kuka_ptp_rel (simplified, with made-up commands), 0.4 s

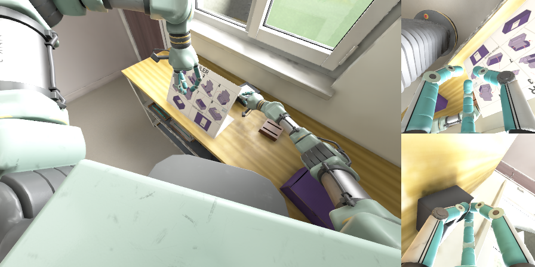R joints 51 20 -63 55 97 -18 -37, 738 -68 82, 70 59 -41, 31 26 91, 0, tips 0 -7 147, 6 5 146, -6 5 147. L joints 116 36 -114 103 142 -93 -50, 476 175 307, -7 -5 -100, 72 69 -9, 21, tips 0 19 147, 16 -9 147, -16 -9 146. Torso joints 421. Base. Head 15 59. Camera 92 18 660, 49 13 -86, 26 -97 0

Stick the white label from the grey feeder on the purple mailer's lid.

R: PTP_REL {A1 0.88, A2 1.01, A3 -1.71, A4 1.69, A5 -2.49, A6 0.61, A7 4.09}
L: PTP_REL {A1 0.04, A2 0.02, A3 0.00, A4 0.09, A5 -0.01, A6 0.02, A7 0.06}
L: GRIP(20.9)
